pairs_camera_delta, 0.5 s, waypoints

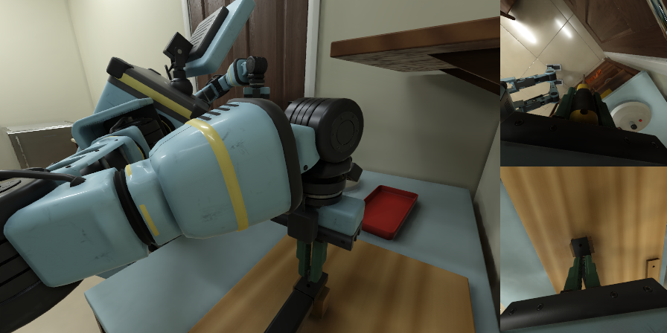R 89 151 331, 3 94 33, 78 18 -60, 8. L 31 -230 1011, 2 95 32, 100 1 -9, 33. Base. Camera 349, -3 -94 -33

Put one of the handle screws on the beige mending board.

R: position x=+0 y=+7 z=+3 rotation rx=+0.1 ry=+0.0 rz=+0.0 grip=-8 | L: position x=+0 y=+0 z=+0 grip=-33 | base forward=+0 left=+0 turn_left=+0.0
